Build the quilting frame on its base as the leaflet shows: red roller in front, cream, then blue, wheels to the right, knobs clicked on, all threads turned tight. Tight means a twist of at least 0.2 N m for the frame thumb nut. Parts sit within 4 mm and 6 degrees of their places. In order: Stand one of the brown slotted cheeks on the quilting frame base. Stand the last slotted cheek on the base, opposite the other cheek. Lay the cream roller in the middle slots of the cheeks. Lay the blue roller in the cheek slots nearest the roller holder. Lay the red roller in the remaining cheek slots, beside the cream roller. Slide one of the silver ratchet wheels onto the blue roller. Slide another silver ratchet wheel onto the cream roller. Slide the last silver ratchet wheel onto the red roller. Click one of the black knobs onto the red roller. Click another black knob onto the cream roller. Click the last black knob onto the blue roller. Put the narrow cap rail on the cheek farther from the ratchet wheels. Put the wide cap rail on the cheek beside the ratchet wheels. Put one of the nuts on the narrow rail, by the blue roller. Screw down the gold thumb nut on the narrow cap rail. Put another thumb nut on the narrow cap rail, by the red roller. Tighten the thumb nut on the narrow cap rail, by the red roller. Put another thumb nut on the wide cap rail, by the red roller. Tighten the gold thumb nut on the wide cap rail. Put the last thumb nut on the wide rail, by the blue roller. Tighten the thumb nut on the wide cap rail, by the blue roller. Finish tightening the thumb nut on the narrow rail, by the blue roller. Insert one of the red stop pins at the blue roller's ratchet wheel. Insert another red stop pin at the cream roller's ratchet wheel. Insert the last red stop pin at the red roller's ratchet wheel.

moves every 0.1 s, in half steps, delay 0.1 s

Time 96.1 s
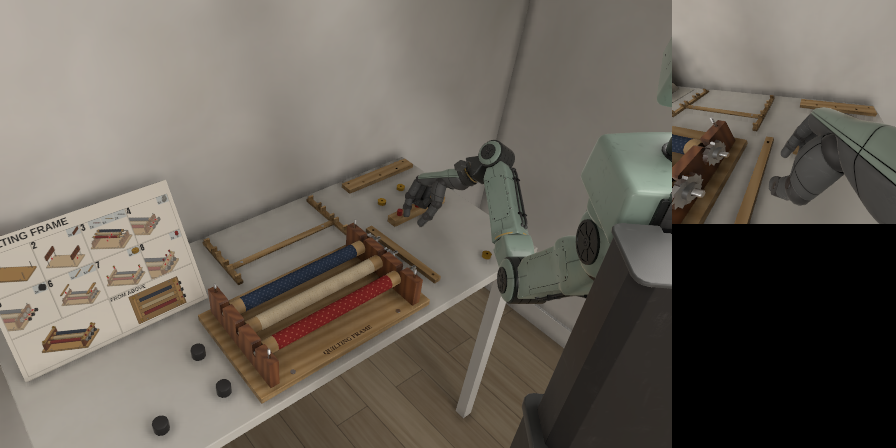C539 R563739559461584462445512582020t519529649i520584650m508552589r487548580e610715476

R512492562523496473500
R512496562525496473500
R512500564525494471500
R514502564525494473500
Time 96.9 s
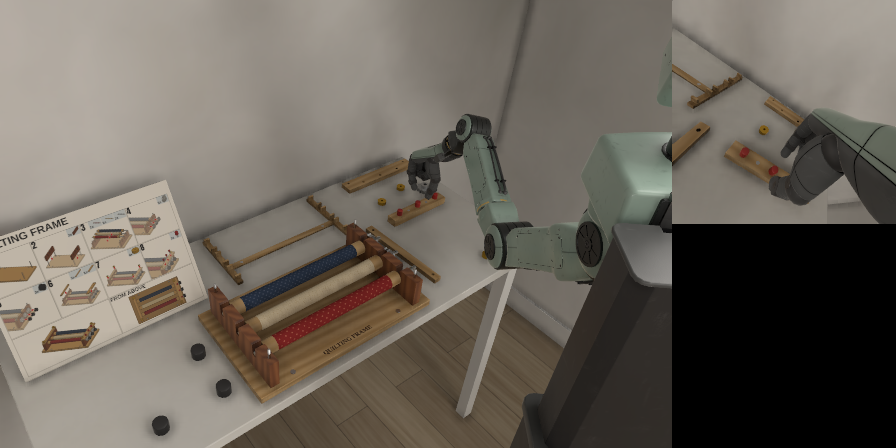C539 R572739590504600497440505580020t519529649i520584650m508552589r487549580e602702489

R514518562527494473500
R514518562527494475500
R512520560525494475500
R512520560525494475500
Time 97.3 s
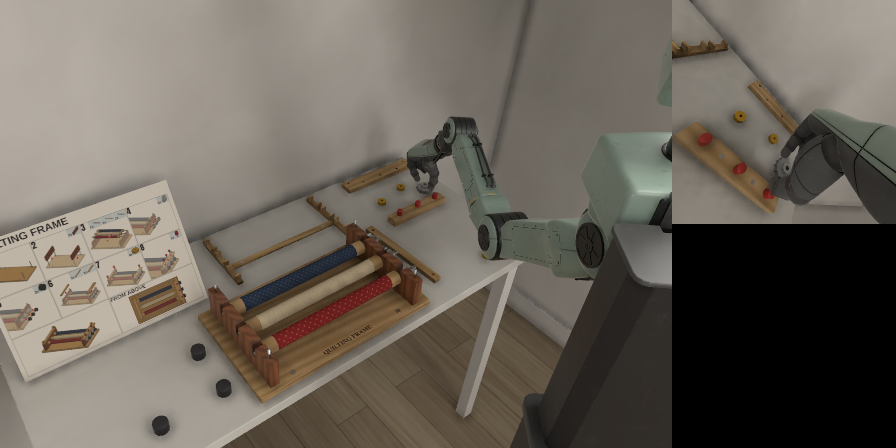C539 R575742603521597513438503579020t519529649i520584650m508552589r487549580e599699491

R512518554525494477500
R509516544521496481500
R505512528514498488500
hold
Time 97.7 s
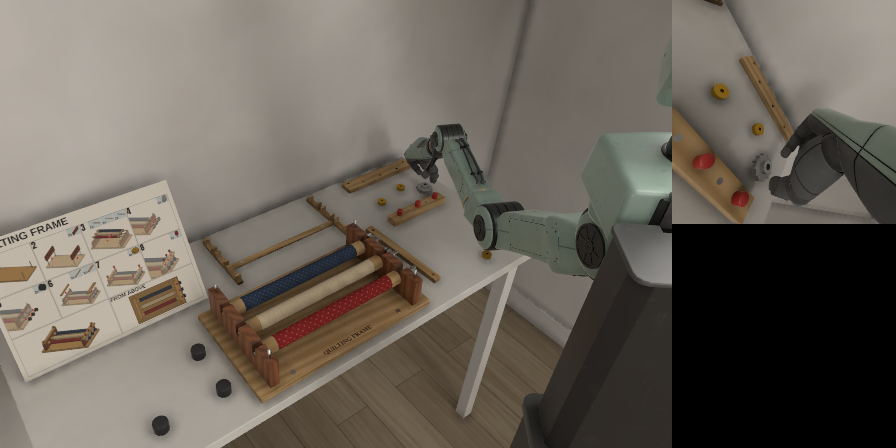C539 R578745616536588530435501576020t519529649i520584650m508552589r487549580e597695494

hold
hold
R502518500
R502536502502498500500
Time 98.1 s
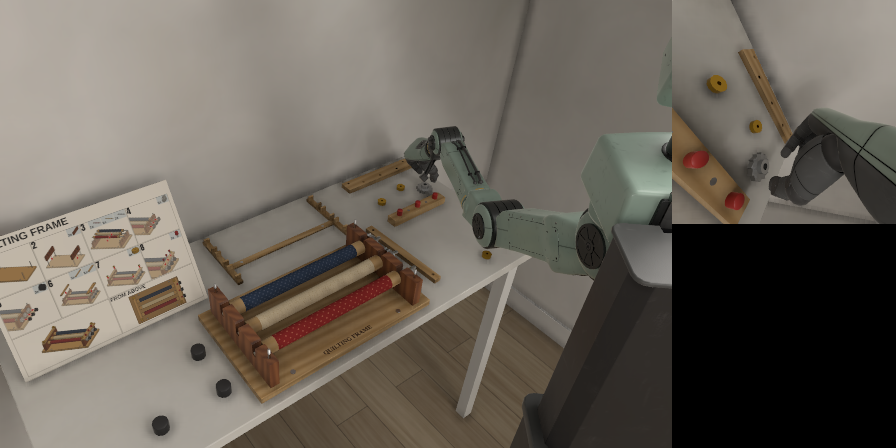C539 R579746617538587532435500576020t519529649i520584650m508552589r487549580e596694494

R500542502
R500538500
R500522500502500502500
hold
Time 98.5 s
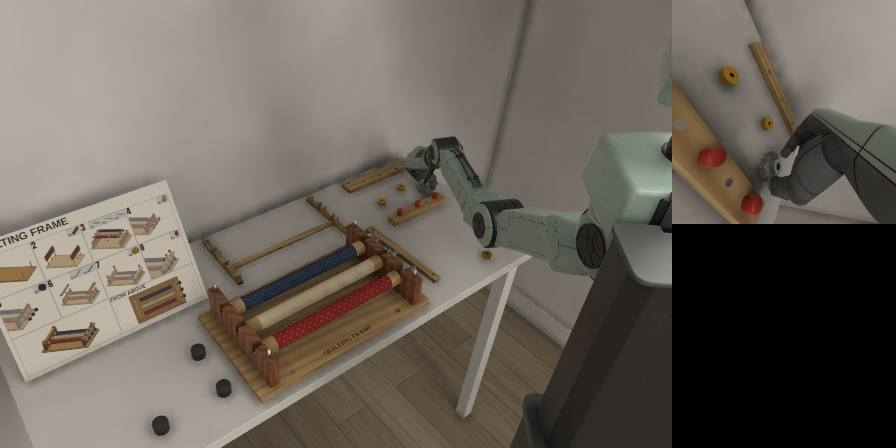C539 R579754618538586533435500576020t519529649i520584650m508552589r487549580e596694495

hold
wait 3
R502500500
hold
hold
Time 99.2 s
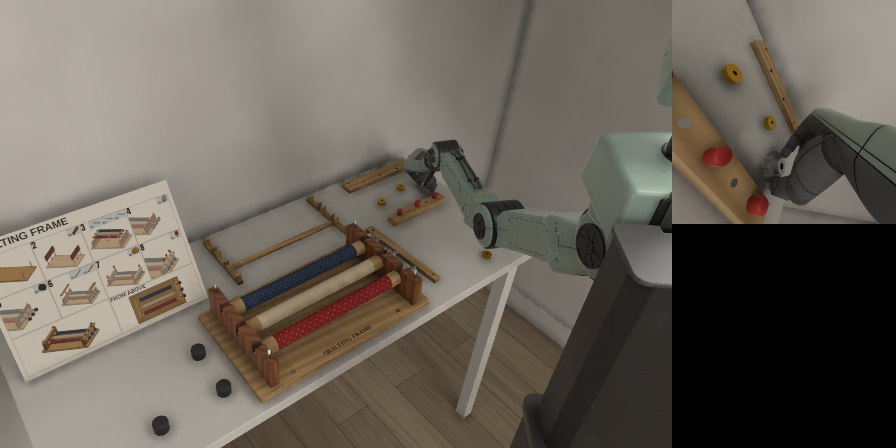C539 R579755618537586534435499576020t519529649i520584650m508552589r487549580e597694494

hold
Rt500503500i500496500
Rt500505500i500495500
Ri500495500
Rt500504500i500499500
Rt500504500
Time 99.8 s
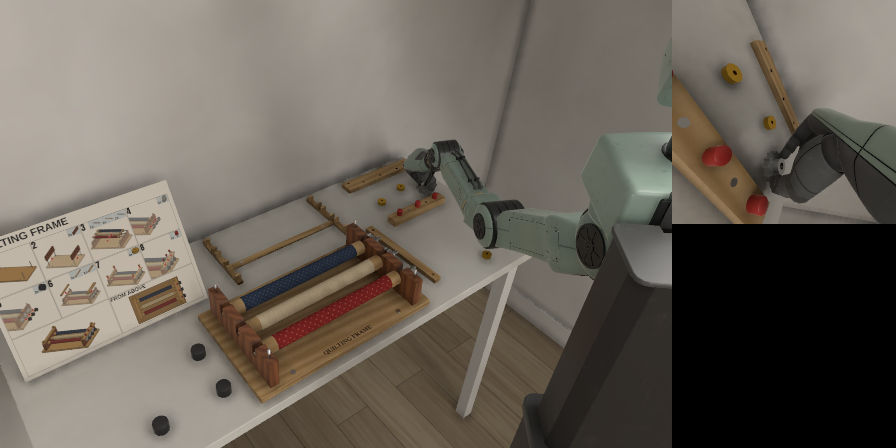C539 R579755618537586534435499576015t519533649i520581650m508552589r487549580e597694494

Rt501504500
Rt501504500
Rt501504500
Rt501500500i500498500
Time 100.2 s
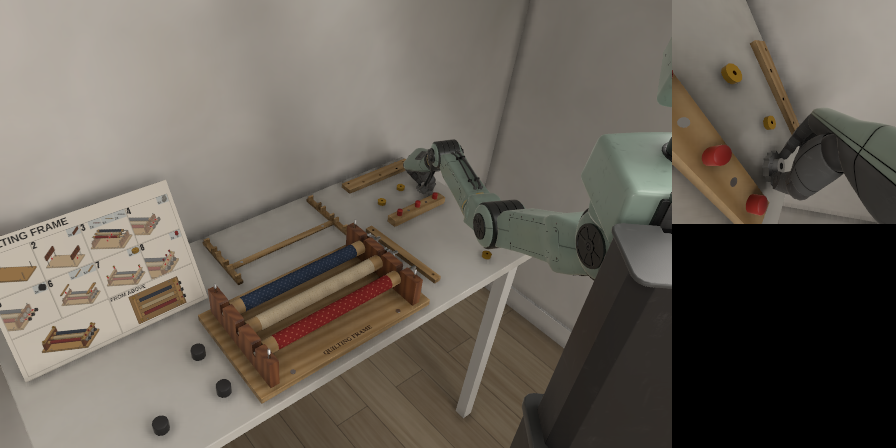C539 R579755618537586534435499576011t519536649i520581650m508552589r487549580e597694494

Rt501506498i501492498m500500499r500500499
Rt501512496i502485496m500500496r500500496
Rt502517495i503482495
R500490500498500502500t501513496i502487496m500500496r500500496
R500468498494500504500t501510497i502488497m500500496r500500497
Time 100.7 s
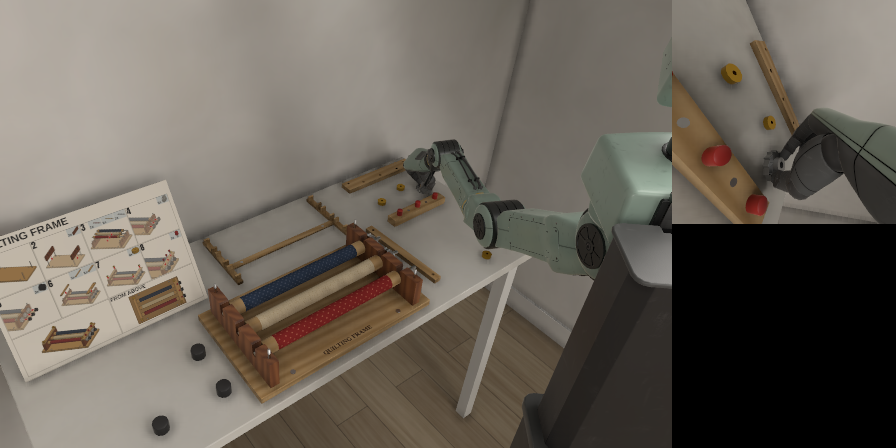C539 R579755618537586534435499576007t519539648i521578650m508553586r487549577e597695494

R500450488488502510500t501504499i501494498m500500496r500500497
R495446468481504519500t501505499i501494499m500500496r500501497
R492452446475506523500t502508498i501493498m500500496r500501497
R488458430473506527500t501510497i501491498r500501497
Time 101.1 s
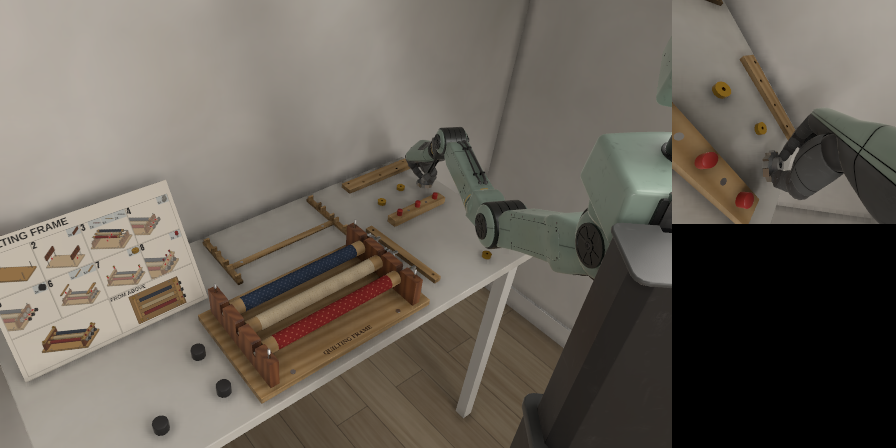C539 R578745612528593523436500577006t519539648i521576649m508553581r487549572e599696494

R485464422473506527500t501512497i501489497m500500497r500501497
R487466420471506527500t502513496i502488496m500501497r500501497
R489472420471504527500t502515496i502486496
R491480420471504527500m500501498r500501498
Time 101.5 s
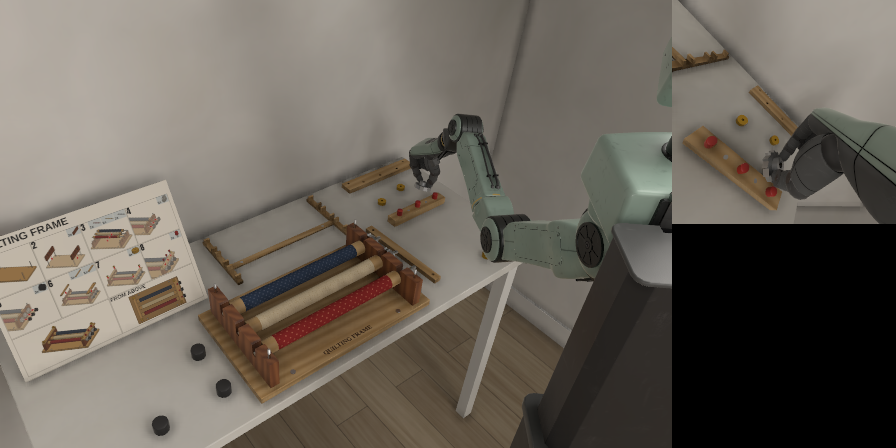C539 R574738597512599506439502579006t519540648i521576649m508553577r486550569e602701490

R493488418469506529500t502516495i502486496
R497496416469506529500i502485496
R499504416471504529500
R501510414471504529500
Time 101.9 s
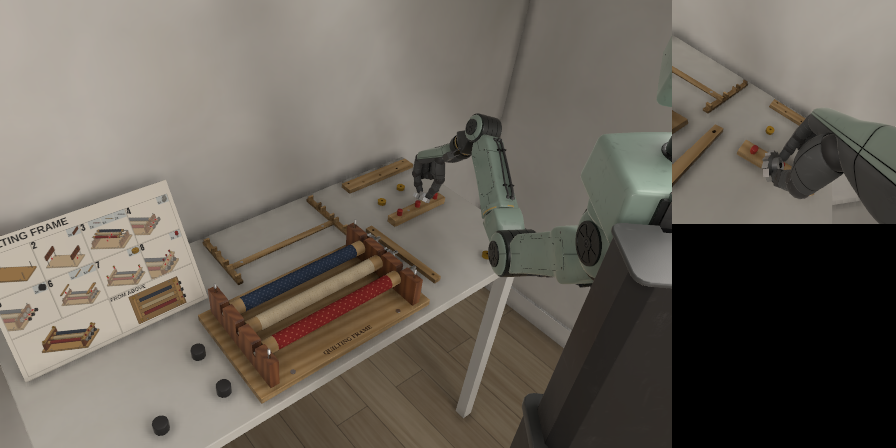C539 R572735576488598484441506580006t519540648i521576650m508554576r486551567e607710482

R503514412471504529500
R505518414471506529500
R503520414471506529500
R503522412471504529500
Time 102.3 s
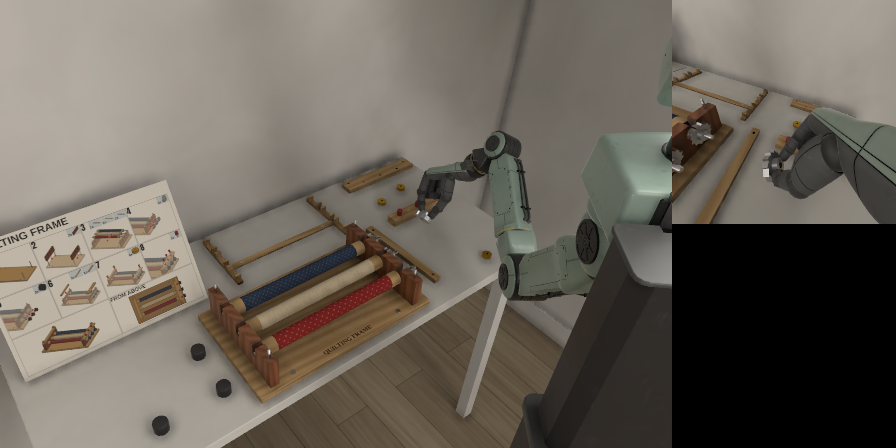C539 R572738558470590468442509581006t519540648i521576650m508554575r486551567e611717474

R503522412471504529500
R503520412471504529500
R503520412471504529500
R501522414473504529500
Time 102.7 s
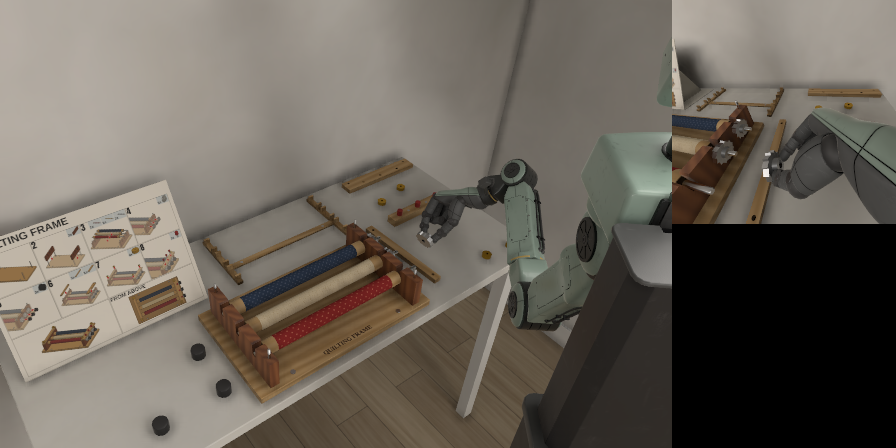C539 R572741538451573453442514581006t519540648i521576650m508554575r486551567e615725461

R493518426477504525500
R482512445479502521500
R479506467484502515500t502513496i502487496
R481504483492500508500t502511497i501489497
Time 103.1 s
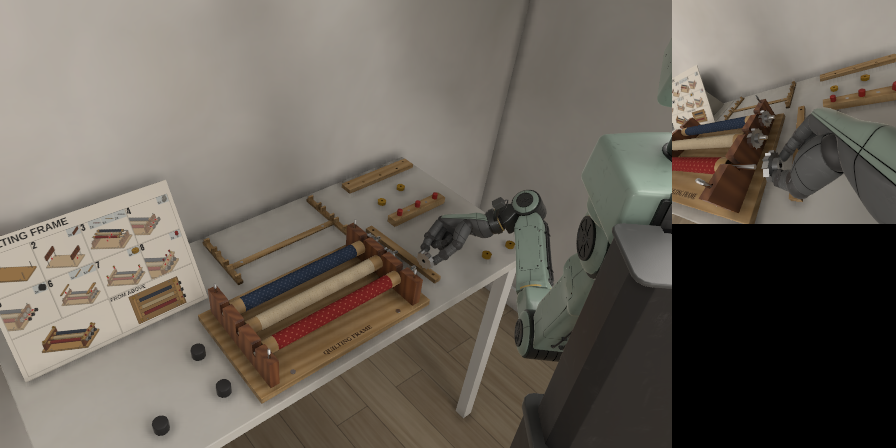C539 R569744522437554443442517580006t519540648i521576650m508554575r486551567e616731448

R488500490t502505499i501495499r500501500
R496500496
hold
Rt501507498i501493498
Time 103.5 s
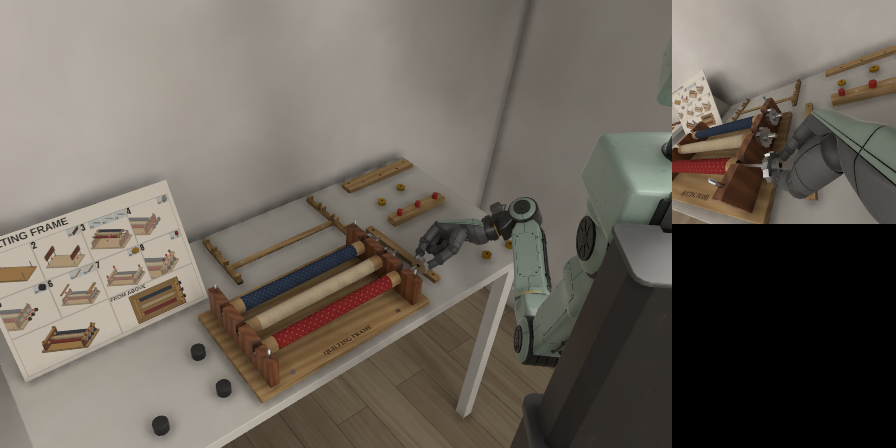C539 R567744519436550442442517579007t520539648i521576650m508554575r486552567e615732446

hold
R500500498498504502500
R498502496496510506500
R498502494494512508500
R498502492492512508500
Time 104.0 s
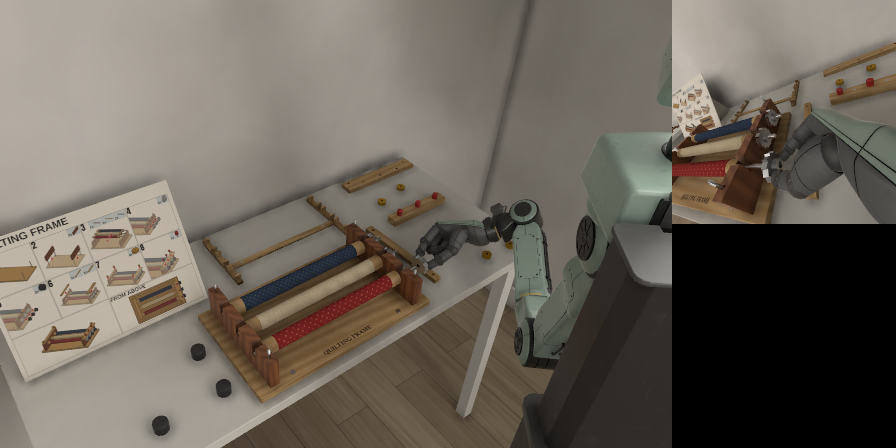C539 R566745519432546444445517582007t520539648i521576650m508554575r486552567e615733442

R496504494494510506500
R492502492
R488500490
R488500490
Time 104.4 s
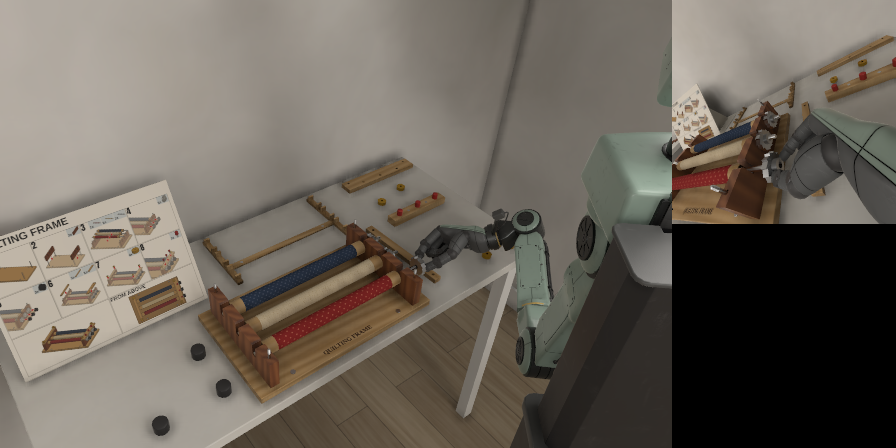C539 R565745518427542446449518584007t520539648i521576650m508554575r486552567e615734439

R492500494
hold
hold
R492500494
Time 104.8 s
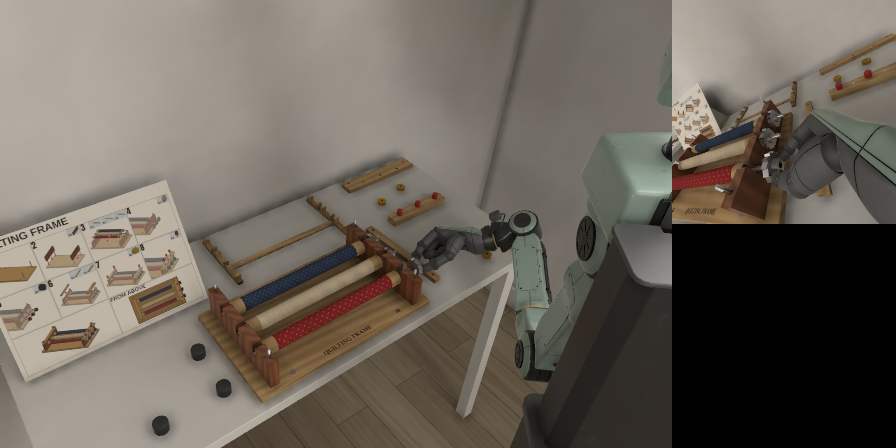C539 R563745516427542446449518584007t520539648i521576650m508554575r486552567e615734438

R486500488
R481500485
R482500487
R484500489
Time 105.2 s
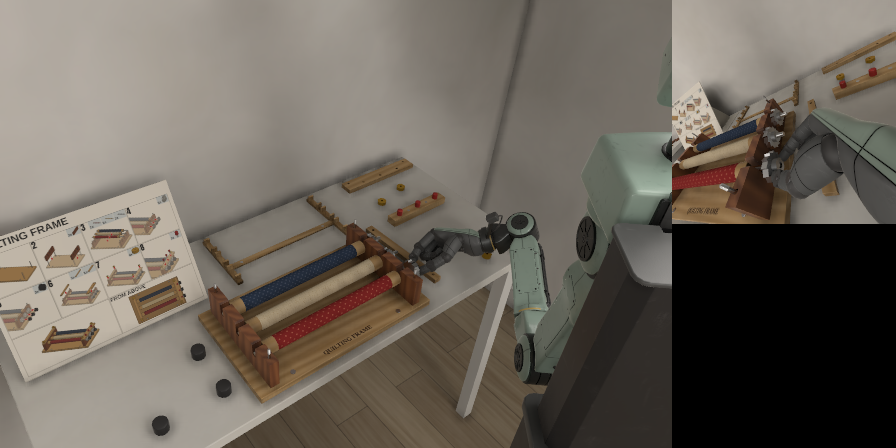C539 R561745514427542446449518584007t520539648i521576650m508554575r486552567e614735436

R486500488
R490500490
hold
hold
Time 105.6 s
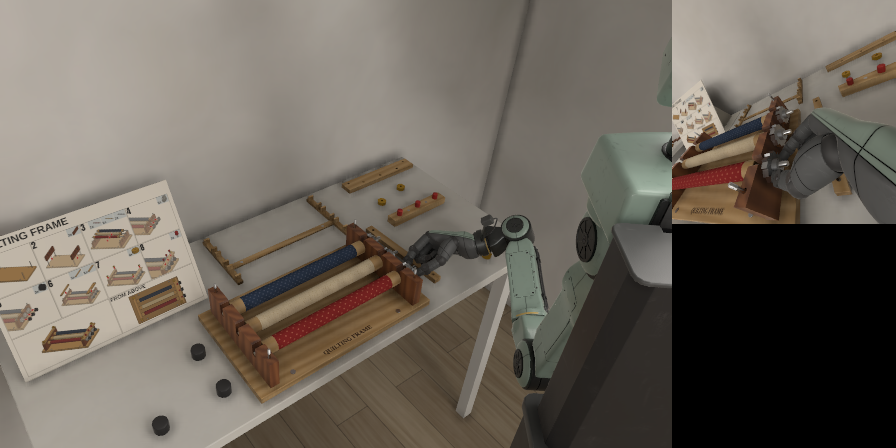C539 R557745512427542446449518584007t520539648i521576650m508554575r486552567e613736433

hold
Rt500504499i500496499
Rt500501500i500500501
Rt500499500i500501500
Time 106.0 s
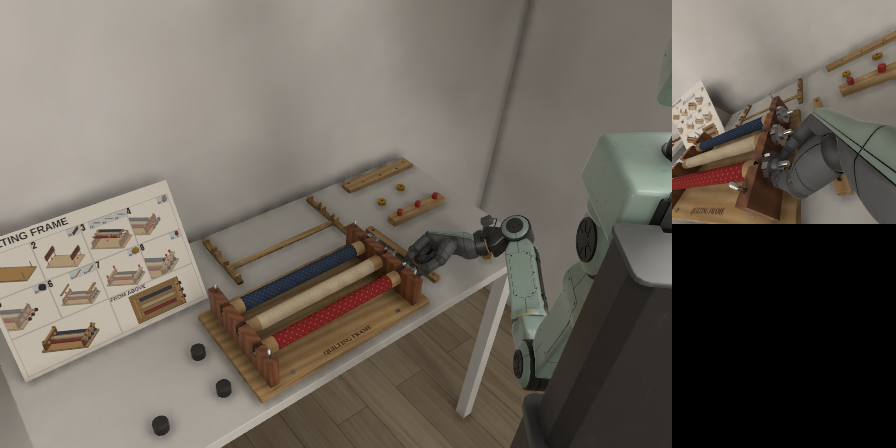C539 R557745512427542446449518584007t520539648i521576650m508554575r486552567e613736433

Rt500499500
Rt500499500i500501499
Rt500499500
Rt500495500i499505500m500500501r500500501
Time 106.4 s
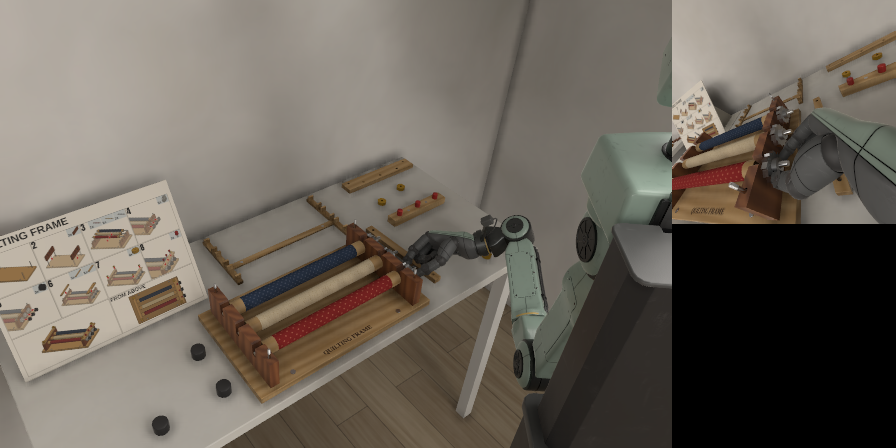C539 R557745512427542446449518584009t519538648i521578650m508554575r486552567e613736433

Rt500489500i499508500m500499506r500498505
Rt500488500i499509500m500498509r500496508
Rm500498509r500497508
Ri500502500m500500507r500499506
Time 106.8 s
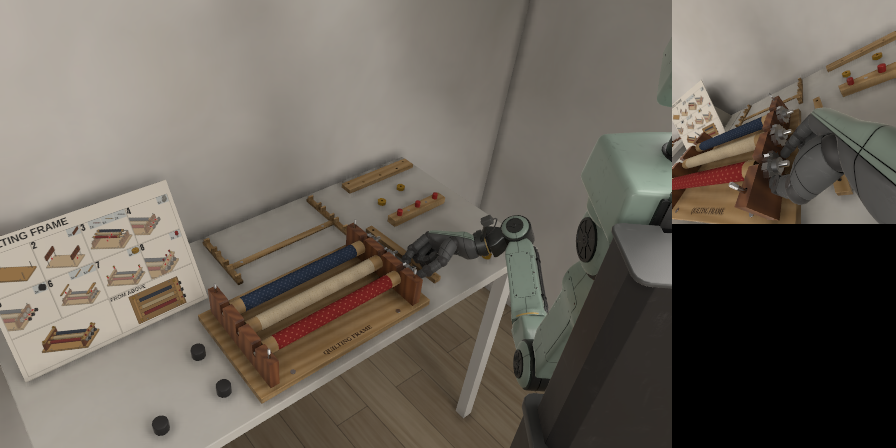C539 R557745512427542446449518584023t519527648i520587650m508552583r487549573e613736433

Rm500501505r500500505
R508500508
R525500519
R535488527504498496500m499500501
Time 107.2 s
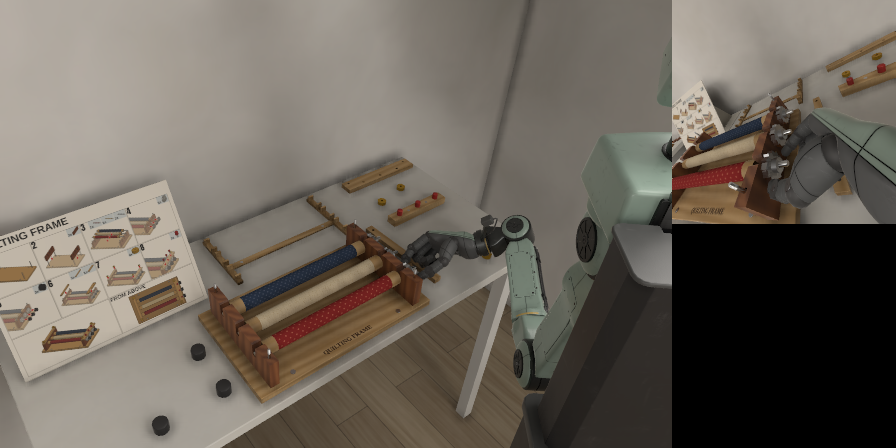C539 R558745512427542446449518584026t519525648i520588650m508553588r487549579e613735434

R535470531508498490500
R509450522510498490500
R464438501512500492500
R431434486512500492500
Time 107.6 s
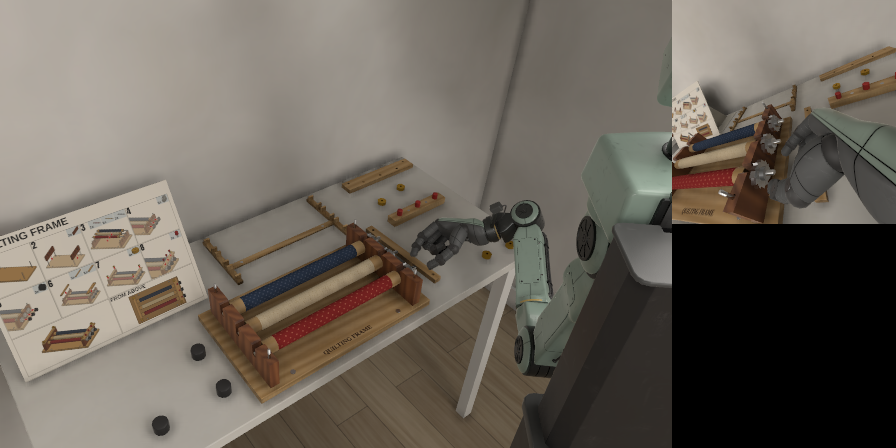C539 R563737518430550448449516584026t519525648i520588650m508553589r486549579e614734441

R419434479512502494500
R417436477512502496500
R419440475512502496500
R417444473512502496500
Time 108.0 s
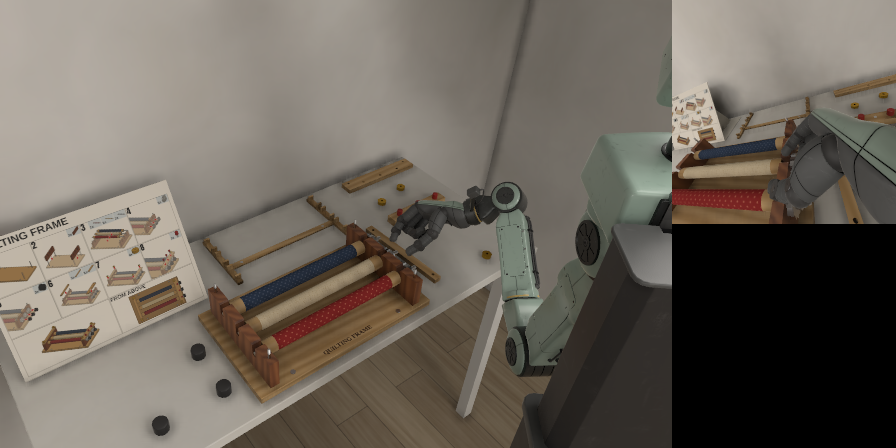C539 R547725514433557453450512586026t519525648i520588650m508553589r486549579e610734441

R415452465512502496500
R412460457514500494500
R412470449516498487500
R414480443515496483500
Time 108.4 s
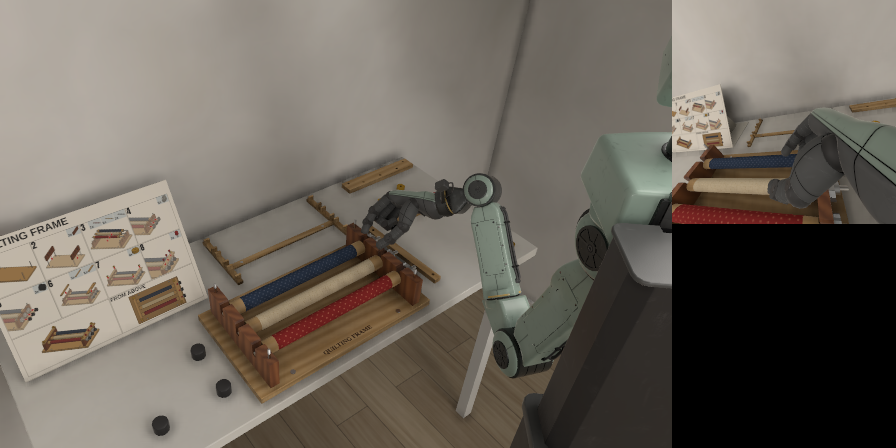C539 R529715507435565460452506587026t519525648i520588650m508553589r486549579e603733441

R420492441517496479500
R424502439517496475500
R428510434517494475500
R432514434517494477500
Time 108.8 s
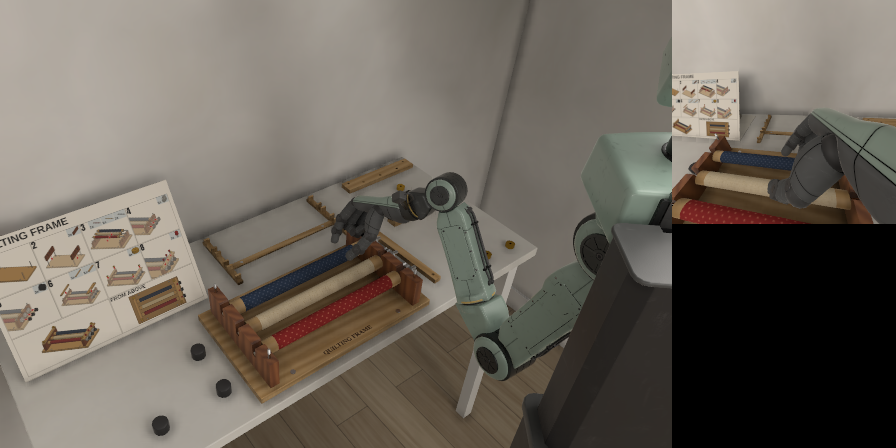C539 R511713494448579468450502586026t519525648i520588650m508553589r486549579e593732440

R434518432515494479500
R432520432515494477500
R432522430517494477500
R430522428517494477500
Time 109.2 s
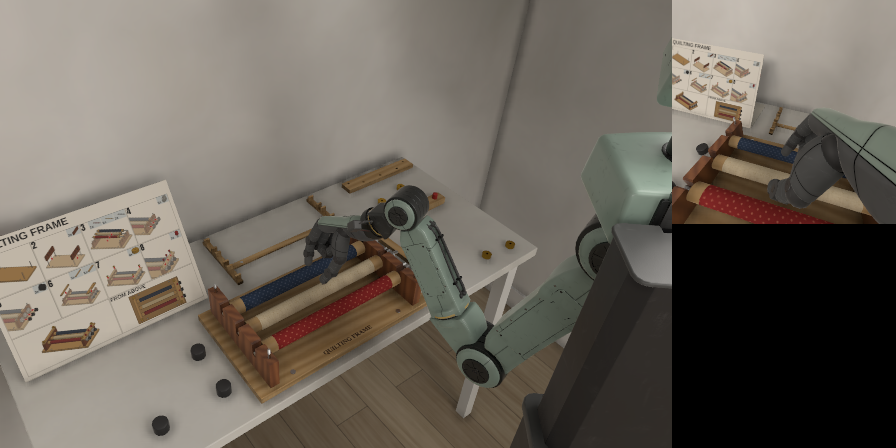C539 R497718479464590476446501584026t519525648i520588650m508553589r486549579e583731434

R427524426517494475500
R425524426517494475500
R425524424517494475500
R425524424517494475500
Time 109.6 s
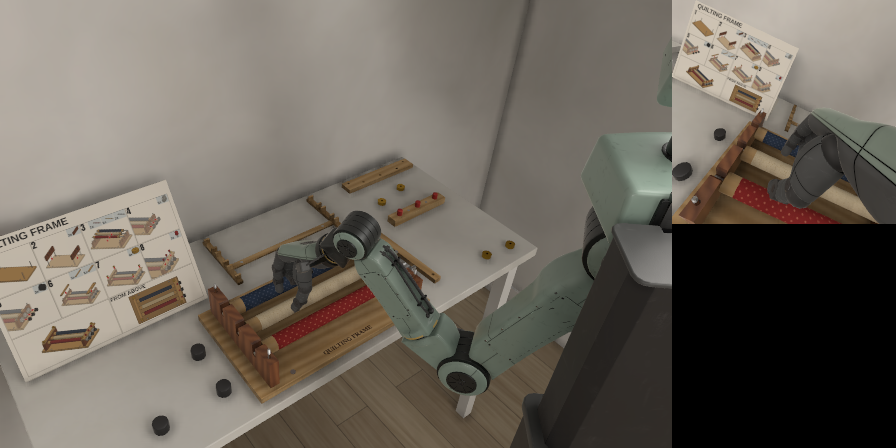C539 R482723464483598488443500582026t519525648i520588650m508553589r486549579e571728427

R425524424517494477500
R427524424517496477500
R429526426517496477500
R432528430517494477500
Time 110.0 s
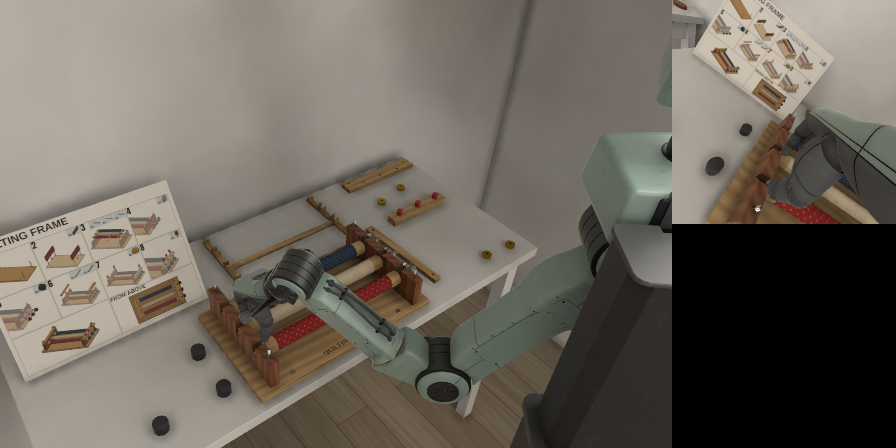C539 R466729447502600501440500580026t519525648i520588650m508553589r486549579e556721418

R442538440517494477500
R452552452517494479500
R467562465515494483500
R481562481512496488500
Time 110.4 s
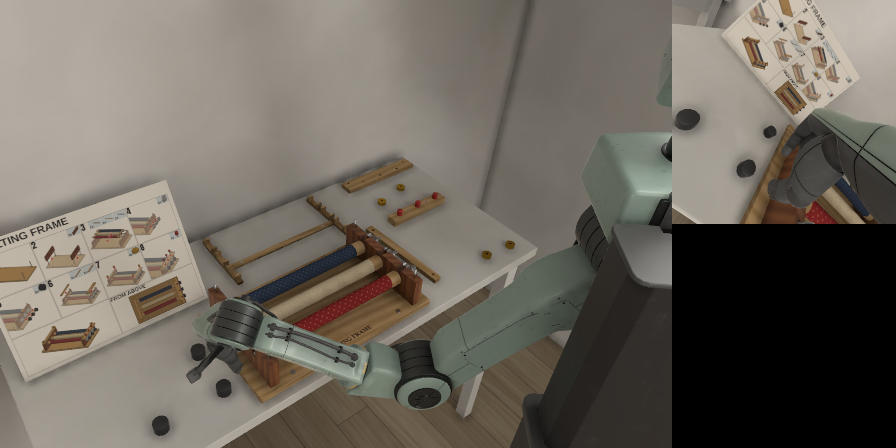C539 R454738435520597515437501577026t519525648i520588650m508553589r486549579e545712409

R494548494508496494500
R500524502
R502506502
hold
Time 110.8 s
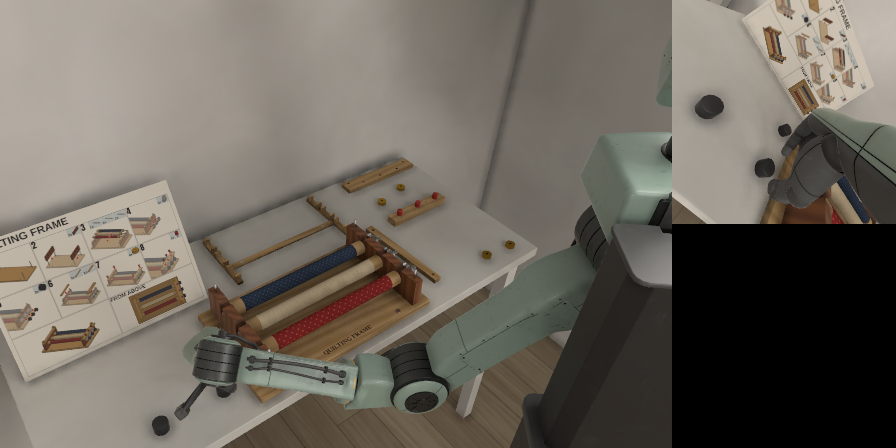C539 R451748432526594523435500576026t519525648i520588650m508553589r486549579e543711406

hold
hold
hold
R500500502
R498500502
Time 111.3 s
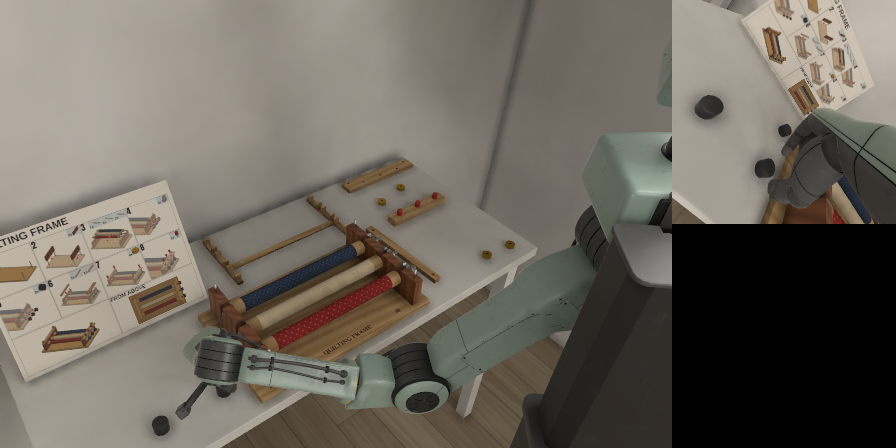C539 R451747432525594522435500576026t519525648i520588650m508553589r486549579e543711406

hold
hold
hold
R502516500
R502534500
